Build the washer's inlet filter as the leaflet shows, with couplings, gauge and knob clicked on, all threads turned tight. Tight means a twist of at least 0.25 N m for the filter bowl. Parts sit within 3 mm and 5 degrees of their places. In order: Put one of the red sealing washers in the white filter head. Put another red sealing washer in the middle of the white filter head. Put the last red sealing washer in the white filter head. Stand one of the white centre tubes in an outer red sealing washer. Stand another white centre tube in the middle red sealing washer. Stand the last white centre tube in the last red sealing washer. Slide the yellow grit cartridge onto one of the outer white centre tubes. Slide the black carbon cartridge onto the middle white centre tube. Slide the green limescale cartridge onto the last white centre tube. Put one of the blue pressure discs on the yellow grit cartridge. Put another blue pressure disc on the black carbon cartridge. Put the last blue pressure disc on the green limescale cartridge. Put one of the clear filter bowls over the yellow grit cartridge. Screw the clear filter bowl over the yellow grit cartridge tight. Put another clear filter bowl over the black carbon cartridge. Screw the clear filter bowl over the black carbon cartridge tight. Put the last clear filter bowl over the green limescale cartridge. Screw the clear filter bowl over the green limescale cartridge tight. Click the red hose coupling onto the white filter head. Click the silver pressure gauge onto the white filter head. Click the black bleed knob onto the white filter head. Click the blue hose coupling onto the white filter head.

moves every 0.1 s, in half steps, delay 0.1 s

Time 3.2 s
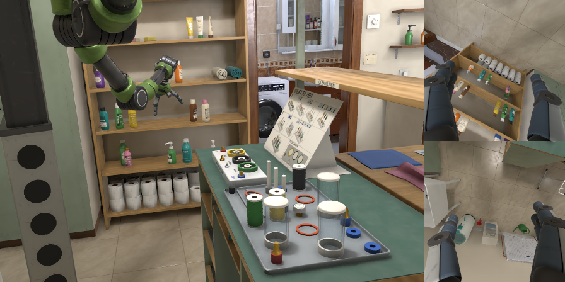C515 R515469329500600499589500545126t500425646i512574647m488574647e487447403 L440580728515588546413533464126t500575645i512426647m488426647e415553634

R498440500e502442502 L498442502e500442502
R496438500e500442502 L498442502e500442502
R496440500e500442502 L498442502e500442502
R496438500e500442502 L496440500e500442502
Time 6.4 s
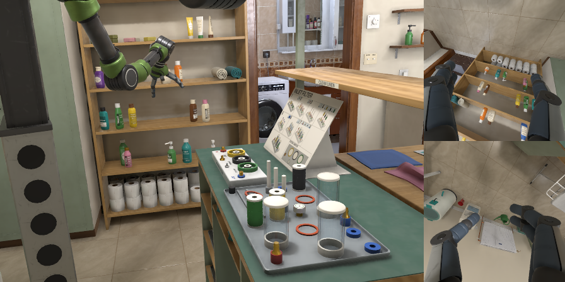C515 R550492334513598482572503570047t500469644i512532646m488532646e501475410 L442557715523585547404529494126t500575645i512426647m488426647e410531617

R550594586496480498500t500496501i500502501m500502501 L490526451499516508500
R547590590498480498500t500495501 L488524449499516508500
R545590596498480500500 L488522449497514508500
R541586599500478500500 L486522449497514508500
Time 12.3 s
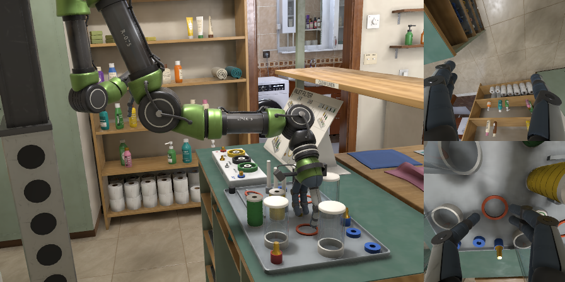C515 R555610467500600500481500598050t500466645i512533647m488533647e466539478 L423574657510598516402507521126t500575645i512426647m488426647e390543575

hold
R498502500
R498506500
R498510500
R498512500
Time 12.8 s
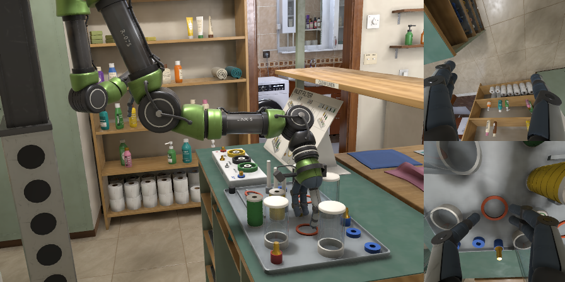C515 R555610467500600500481500598050t500466645i512533647m488533647e466539478 L423574657510598516402507521126t500575645i512426647m488426647e390543575

R498512498
R498512498
R498512498
R498512500
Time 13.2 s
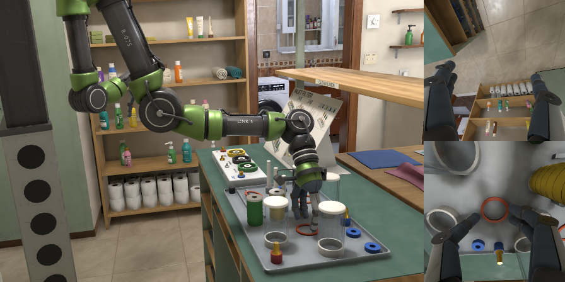C515 R555613467500600500481500598050t500466645i512533647m488533647e467539478 L423574657510598516402507521126t500575645i512426647m488426647e390543575

R498512500
R498512500
R498514500
R498514500
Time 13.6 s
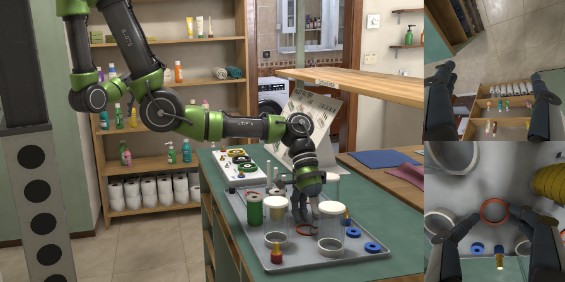C515 R555615467500600500480500598050t500466645i512533647m488533647e467539478 L423574657510598516402507521126t500575645i512426647m488426647e390543575

R500510500
hold
R498498500
hold
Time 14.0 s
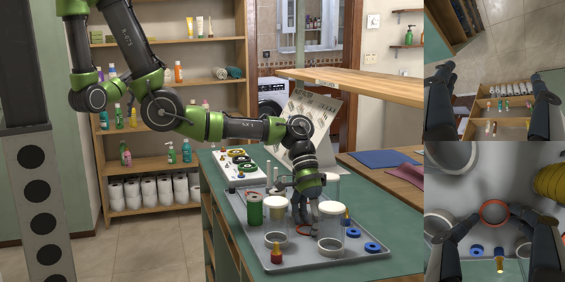C515 R555616467500600500481500598050t500466645i512533646m488533647e468539478 L422574657510598516402507521126t500575645i512426647m488426647e390543575

hold
hold
hold
hold
Rt500505500i500495500m500495500
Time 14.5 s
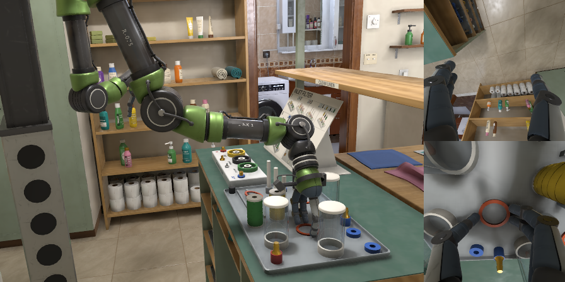C515 R555616467500600500481500598050t500466645i512533647m488533647e468539478 L423574657510598516402507521126t500575645i512426647m488426647e390543575

hold
Rt500505500i500495500m500495500
Rt500501500i500499500m500499500
R498500498t500505499i500497499m500496499
Rt500507498i500495499m500494499
R498490498t500508498i500494499
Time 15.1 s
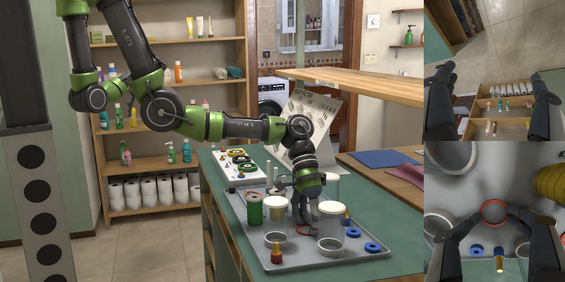C515 R555616467500600500481500598044t500469646i512529647m488531647e468539478 L422574657510598516402507521126t500575645i512426647m488426647e390543575

R498470500t500507499i500494499m500493499
R498438504500498500500t500507499i500493499m500494499
R495406516500494500500m500493499
R489388533500486500500t500509498i500492499
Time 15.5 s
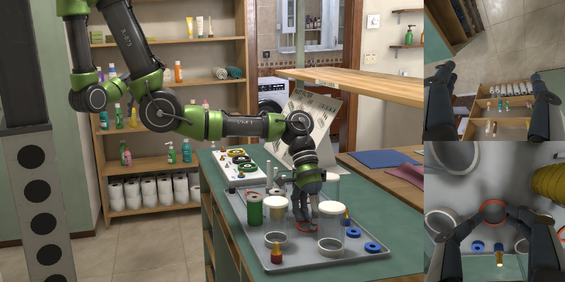C515 R555612467500600500480500598038t500473645i512527646m488527646e467539478 L423574657510598516402507521126t500575645i512426647m488426647e390543575

R482384555500478500500t500510497i500492498m500492498
R476394578500468500500t500511497i500491498
R472414598500460502500t500512497m500491498
R469436612500456502500
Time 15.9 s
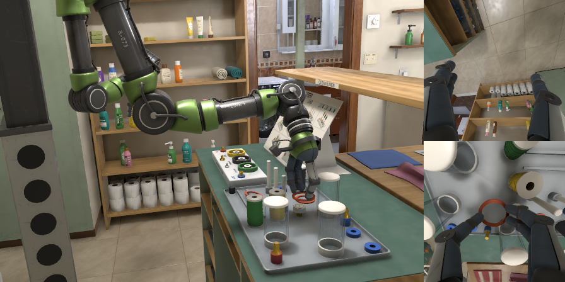C515 R553595473501600500472500596037t500473645i512527647m488527647e462541479 L423574657510598516402507521126t500575645i512426647m488426647e390543575

R467456618500454502500
R467470618500454500500
R467482618502454500500
R467490618502452500500
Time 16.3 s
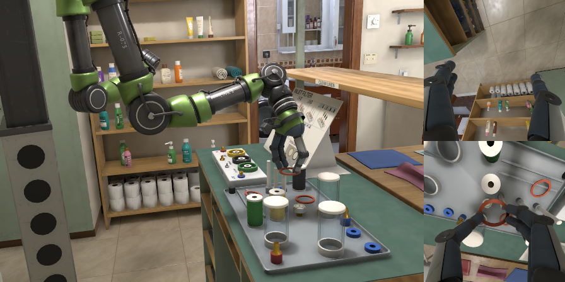C515 R548584495500600499446501584037t500473645i512527647m488527647e457541482 L423574657510598516402507521126t500575645i512426647m488426647e390543575

R467498618502452500500
R467504618502452500500
R467508618502454500500t500510497m500492497
R469512618502454500500t500511496i500490497m500491497
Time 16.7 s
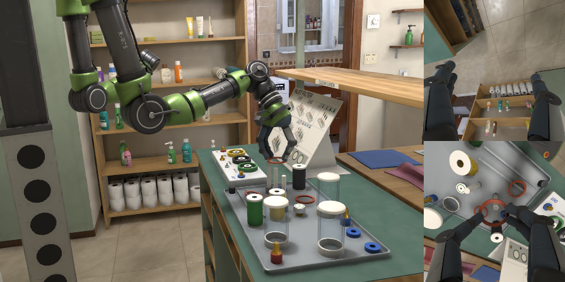C515 R543583512501600499427501568037t500473645i512527647m488527647e455542485 L422574657510598516402507521126t500575645i512426647m488426647e390543575

R469514618502454500500
R469516618502452500500t500511497
R469518618500452500500m500491498
R467520618500452500500
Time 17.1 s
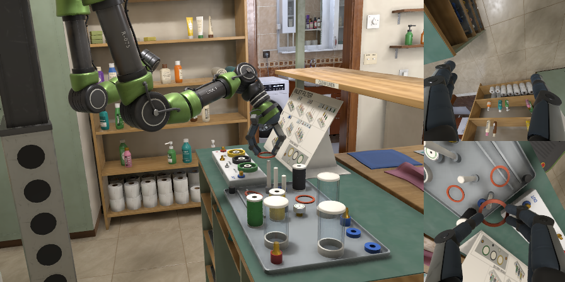C515 R538585533500600499411501546037t500473644i512527647m488527646e455541489 L422574658510598516402507521126t500575645i512426647m488426647e390543575

R467522618502454500500
R467522618502454500500
R467522616502452500500
R467520618502452500500
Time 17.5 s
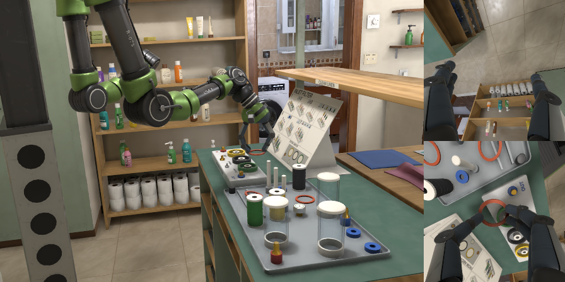C515 R533589553501600499402501520037t500473645i512527647m488527646e457540495 L422574658510598516402507521126t500575645i512426647m488426647e390543575

R469520616502452500500
R469522618502454500500
R469522618502454500500
R467520616502454500500
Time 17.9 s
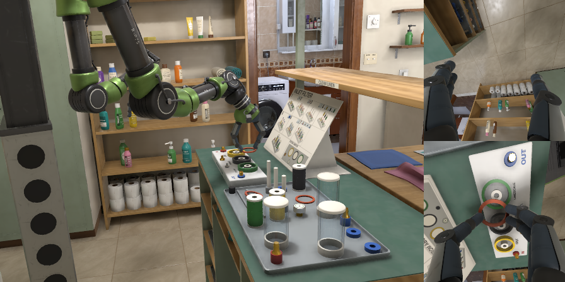C515 R527594576500600499401500488037t500473645i512527647m488527646e459537504 L422574658510598516402507521126t500575645i512426647m488426647e390543575

R467520616502452500500
R469520614502454500500
R470520608502456500500
R475516594502462500500
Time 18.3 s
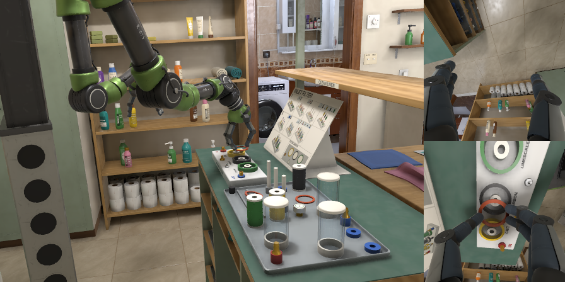C515 R522597594500600499407500464037t500473645i512527647m488527646e462531515 L422574658510598516402507521126t500575645i512426647m488426647e390543575

R478512577502468500500
R486506553502478500500
R492502527
Rt500510498i500492498m500493498
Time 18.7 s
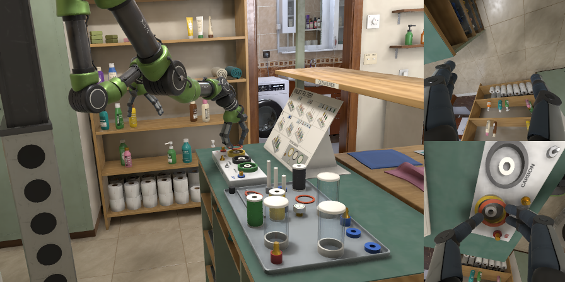C515 R518600610500600499416500445037t500473645i512527647m488527646e465524526 L422574658510598516402507521126t500575645i512426647m488426647e390543575

R498498500502498500500t500508499i500494499m500494499
hold
Ri500494498
R500500496
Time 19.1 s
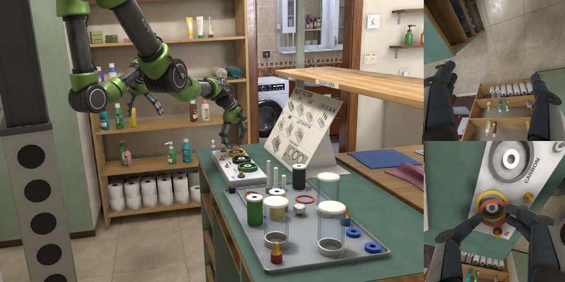C515 R518600612500600500419500442037t500473645i512527647m488527646e465524527 L422574658510598516402507521126t500575645i512426647m488426647e390543575

R504510496
R506520496498500500500
R506526496
R504524496
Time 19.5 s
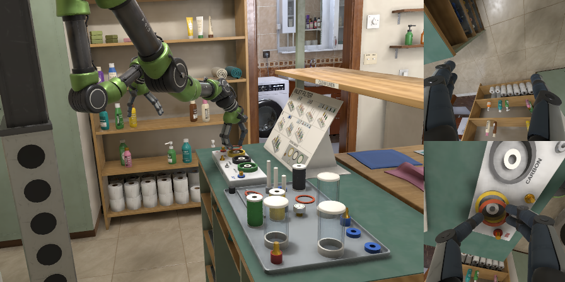C515 R518602612500600500419500442037t500473645i512527646m488527647e466523528 L422574658510598516402507521126t500575645i512426647m488426647e390543575

R502516496
hold
hold
hold
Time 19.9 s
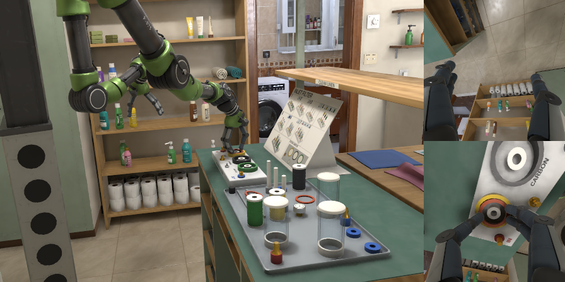C515 R519606612500600499419500442035t500473645i512524646m488528647e467521530 L422574658510598516402507521126t500575645i512426647m488426647e390543575

hold
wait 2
R498500494t500508498i500499500m500492498
hold
Rt500509497i500498500
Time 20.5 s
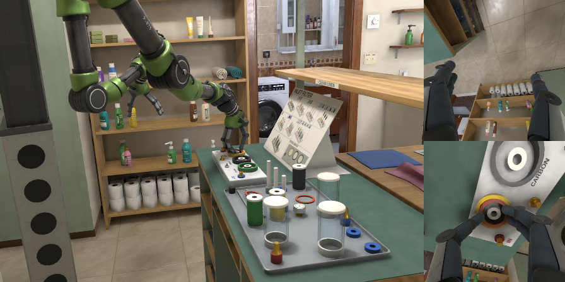C515 R519606612500600499419500442034t500474645i512521645m488528647e467521530 L422574658510598516402507521126t500575645i512426647m488426647e390543575

Rt500510497i500498500m500490498
Ri500498499m500490497
hold
Rt500510497i500499500
Rt500507498i500503501m500493498
Rt500498500i500510502m500500499
Rt500492500i500514502m500505500
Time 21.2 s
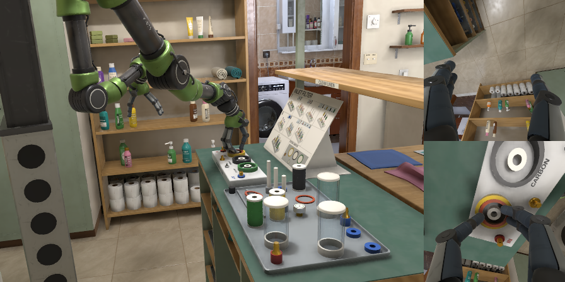C515 R519606612500600499419500442033t500474645i512519645m488528646e467521529 L422574658510598516402507521126t500575645i512426647m488426647e390543575

Rt500491501i500513502m500506501
Rt500492501i500508501m500508501
Rt500494500
Rt500496500m500505500
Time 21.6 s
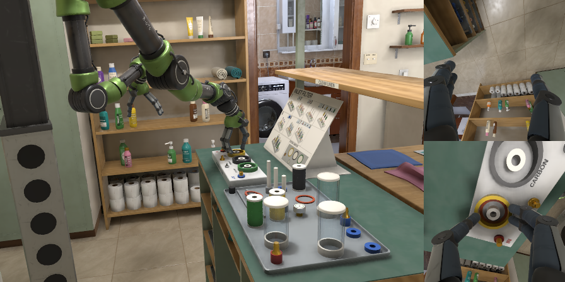C515 R519606612500600499419500442051t500466646i512533647m488534647e467521529 L422574658510598516402507521126t500575645i512426647m488426647e390543575

Rm500501500
Rt500501500m500499500
Rm500498500
hold
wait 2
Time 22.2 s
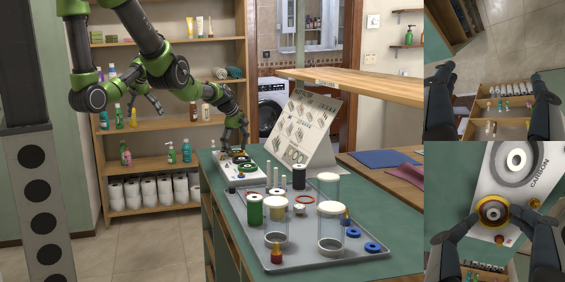C515 R519606612500600499419500442053t500464645i512533647m488535647e467521529 L422574658510598516402507521126t500575645i512426647m488426647e390543575

R505476482500504500500t500502500i500498500m500498500
R515456465500506500500t500506499i500495499m500495499
R529446432500512500500t500503500i500497500m500498500
R541450405500518500500t500499500i500501500m500501500
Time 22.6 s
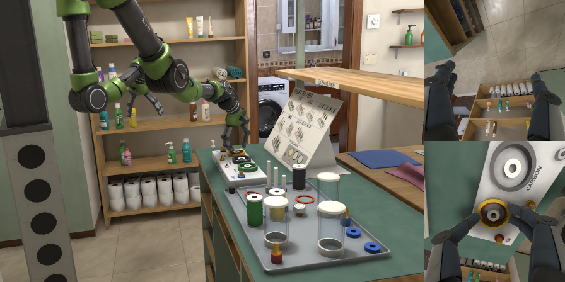C515 R521602609500600499417500444047t500467645i512531646m488532646e466524526 L422574658510598516402507521126t500575645i512426647m488426647e390543575

R549460383500522500500t500498500m500502500
R554466376500524500500t500498500m500501500
R554470374500524500500
R556472376500524500500
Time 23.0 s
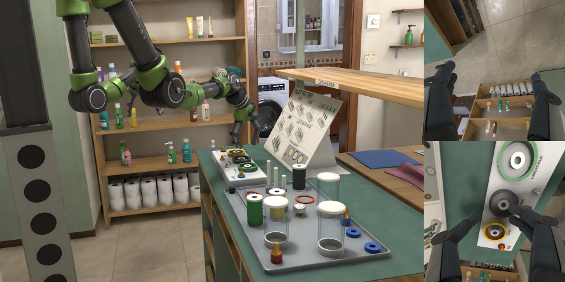C515 R529595590500600500411500455050t500466645i512532647m488533646e464532513 L422574657510598516402507521126t500575645i512426647m488426647e390543575

R556476376500524500500
R556476374500524500500
R556478374498526500500
R556480374498526500500
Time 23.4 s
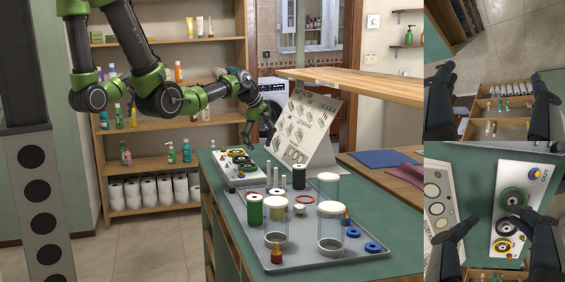C515 R537591572500600500406500466050t500466645i512533647m488533646e463537502 L422574658510598516402507521126t500575645i512426647m488426647e390543575

R556484374498526500500
R554488372500524500500
R556494374500524500500
R556502374500524500500
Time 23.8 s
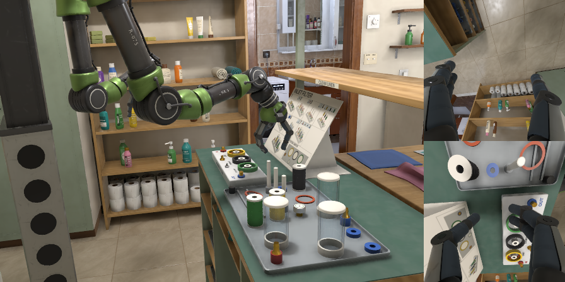C515 R548588548500600500402500482050t500466645i512533647m488533646e462539494 L422574658510598516402507521126t500575645i512426647m488426647e390543575

R556514376500524498500
R553528378498524498500
R549548385498522500500
R544568397498520500500
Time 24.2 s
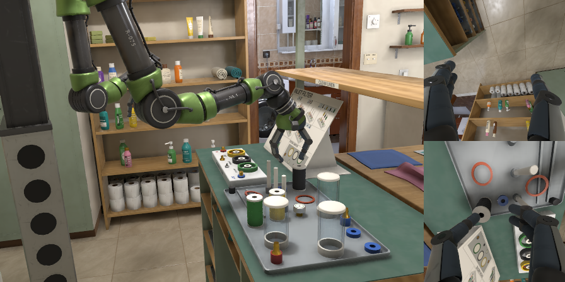C515 R557590530500600500400500495050t500466645i512533647m488533646e463539488 L422574657510598516402507521126t500575645i512426647m488426647e390543575

R534584418500516500500
R525594442500512498500
R515586465
R505570482
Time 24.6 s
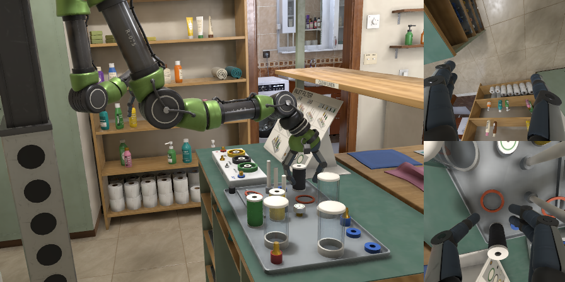C515 R564606514499600500400499505050t500466645i512533647m488533646e466539485 L423574657510598516402507521126t500575645i512426647m488426647e390543575

R501542492
hold
hold
hold
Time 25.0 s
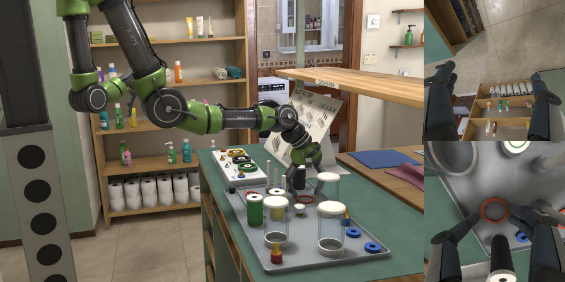C515 R565613513500600500400500506050t500466645i512533647m488533646e467539485 L423574657510598516402507521126t500575645i512426647m488426647e390543575

hold
hold
hold
R498498502
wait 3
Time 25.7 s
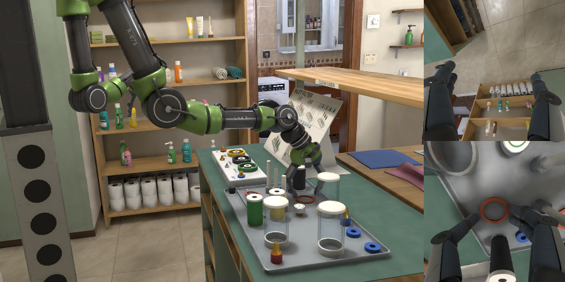C515 R565613513500600500400500506050t500466645i512533647m488533646e467539485 L423574657510598516402507521126t500575645i512426647m488426647e390543575

R500500500
R498504500
R498508498
R498510498
R500512498
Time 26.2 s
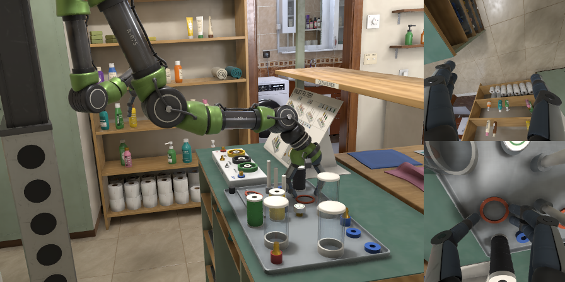C515 R565614513500600500400500506050t500466645i512533647m488533646e467539486 L423574657510598516402507521126t500575645i512426647m488426647e390543575

R500512500
R498512500
hold
hold
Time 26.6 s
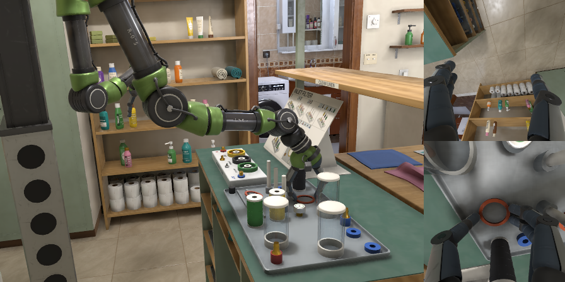C515 R565616513500600500400500506050t500466645i512533647m488533646e468538486 L423574657510598516402507521126t500575645i512426647m488426647e390543575

R498502498
hold
hold
R498498498
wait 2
Ri500501500
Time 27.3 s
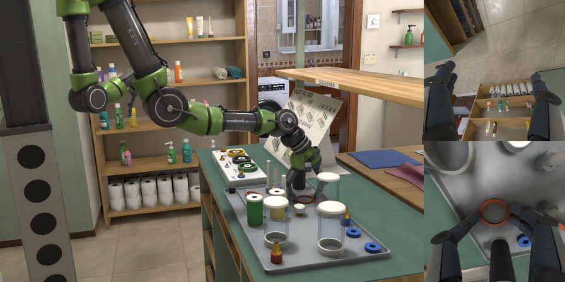C515 R565616513500600500400500506050t500466645i512533646m488533646e468538486 L423574657510598516402507521126t500575645i512426647m488426647e390543575

hold
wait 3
Rt500504500i500495500m500495500
hold
Rt500505500m500495500
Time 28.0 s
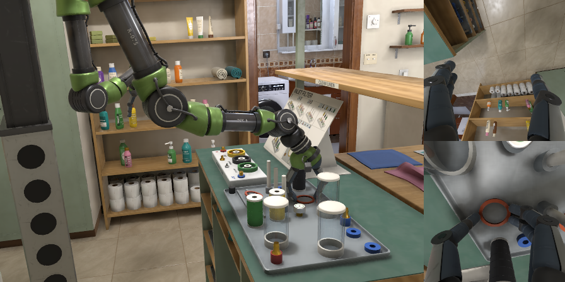C515 R565616513500600500400500506047t500467645i512532646m488531646e468538486 L423574657510598516402507521126t500575645i512426647m488426647e390543575

Rt500501500i500499500m500499500
Rt500505499i500497499m500497499
hold
R500492500t500505499i500496499m500496499
R498472500t500505500i500495500m500496500
R496444504t500505500i500495500m500495500
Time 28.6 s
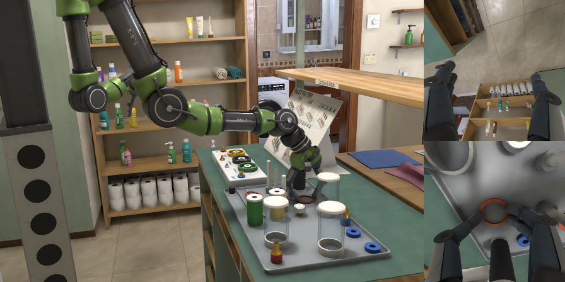C515 R565616513500600500400500506039t500472644i512528646m488528646e468538486 L422574657510598516402507521126t500575645i512426647m488426647e390543575

R491414511t500506499i500495499
R482398527t500507498i500494499m500494499
R472394546
R461406569t500508497i500493498m500493498
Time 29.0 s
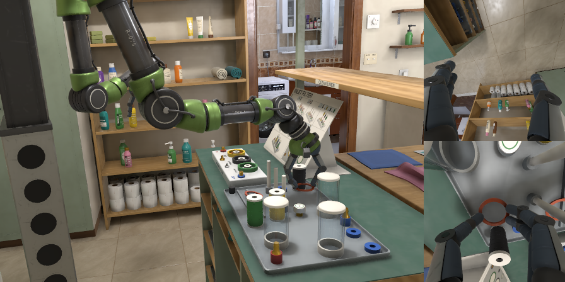C515 R564606514501600500400501506038t500473645i512527646m488527647e465539485 L423574657510598516402507521126t500575645i512426647m488426647e390543575

R451424587t500509497i500492498m500492498
R444446600t500510497m500491498
R440466608
R437482612
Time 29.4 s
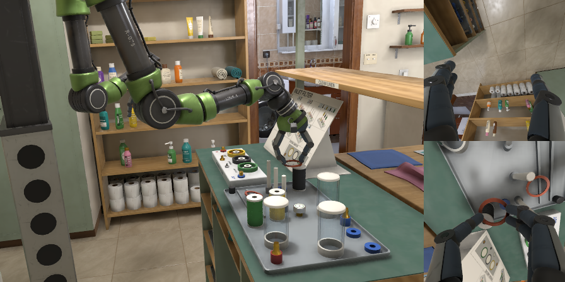C515 R556590528501600500400501506038t500473645i512527646m488527647e462540488 L422574657510598516402507521126t500575645i512426647m488426647e390543575

R435496613
R435504613
R435512613
R437514614
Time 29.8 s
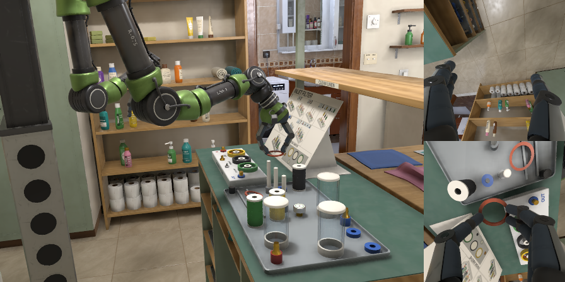C515 R546589548501600500400501506038t500473645i512527646m488527647e461539494 L422574658510598516402507521126t500575645i512426647m488426647e390543575

R435518611
R437520612
R437524612
R440526608
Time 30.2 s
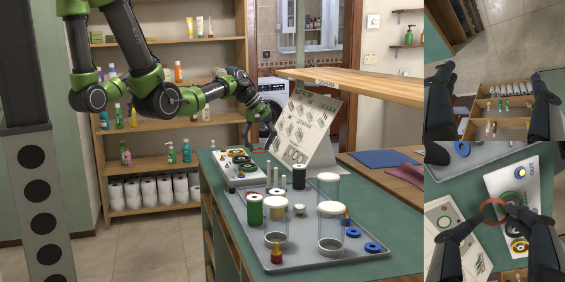C515 R537591565501600500400501506038t500473645i512527646m488527647e462537502 L422574658510598516402507521126t500575645i512426647m488426647e390543575

R442528600
R451530585
R463532563
R475526540
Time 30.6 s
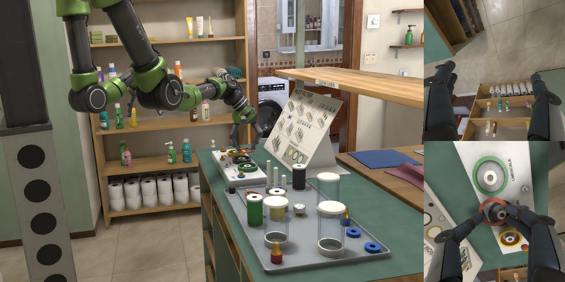C515 R526597585500600500400500506038t500473645i512527646m488527647e462533513 L422574658510598516402507521126t500575645i512426647m488426647e390543575

R487516519
hold
hold
hold
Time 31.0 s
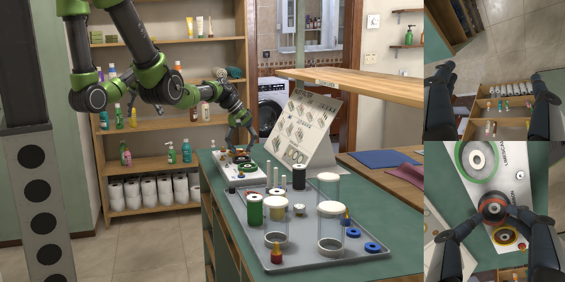C515 R523600591500600500400500506038t500473645i512527646m488527647e463530517 L422574658510598516402507521126t500575645i512426647m488426647e390543575

hold
hold
hold
R500498496
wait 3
R498512496500502502500
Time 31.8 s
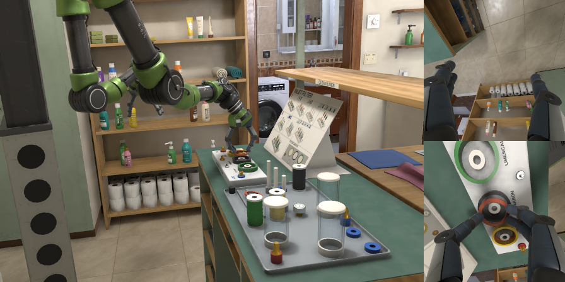C515 R523600590500600500400500506038t500473645i512527646m488527647e463530517 L422574658510598516402507521126t500575645i512426647m488426647e390543575

R498522498
R498528498
R500524498
R498516496
